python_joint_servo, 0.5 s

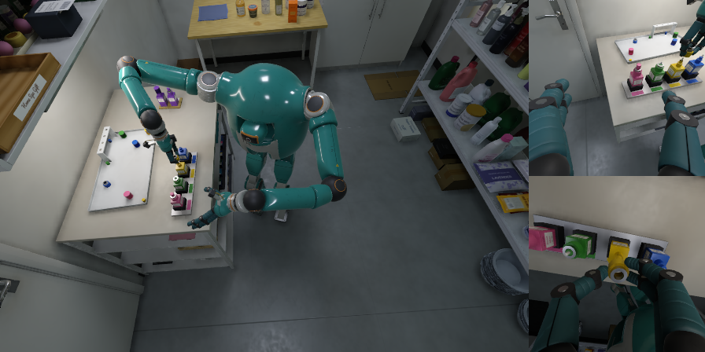R joints 94 102 -74 133 105 -82 -164, 329 -319 1002, 1 1 -100, -81 -59 -1, 20, tips 0 -19 145, 12 18 146, -12 19 147. L joints 75 42 -44 95 -83 50 -120, 528 -72 1064, 15 -87 -47, -99 -13 -7, 126, tips 0 75 146, 12 -74 147, -12 -74 147. Torso joints 466. Base. Camera 793 305 1874, -48 -21 -85, -32 95 -5
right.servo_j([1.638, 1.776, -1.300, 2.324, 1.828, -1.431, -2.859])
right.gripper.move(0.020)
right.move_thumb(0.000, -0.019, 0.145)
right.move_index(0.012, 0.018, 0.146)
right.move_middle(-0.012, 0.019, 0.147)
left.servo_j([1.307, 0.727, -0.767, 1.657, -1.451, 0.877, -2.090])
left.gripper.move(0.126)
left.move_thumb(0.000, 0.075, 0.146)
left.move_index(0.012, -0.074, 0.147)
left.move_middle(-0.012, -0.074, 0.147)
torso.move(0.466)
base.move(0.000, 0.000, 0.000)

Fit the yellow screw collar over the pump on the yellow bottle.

right.servo_j([1.611, 1.780, -1.311, 2.330, 1.805, -1.403, -2.862])
right.gripper.move(0.005)
right.move_thumb(0.000, -0.005, 0.140)
right.move_index(0.012, 0.008, 0.142)
right.move_middle(-0.012, 0.006, 0.143)
left.servo_j([1.306, 0.726, -0.767, 1.655, -1.451, 0.877, -2.090])
